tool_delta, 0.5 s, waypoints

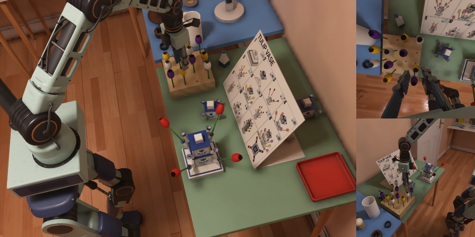R -128 1073 995, 1 100 2, 56 1 -83, 38. Base. Camera 1212, -11 82 56, 99 13 0

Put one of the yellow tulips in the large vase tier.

R498500546500500499500 B500500500
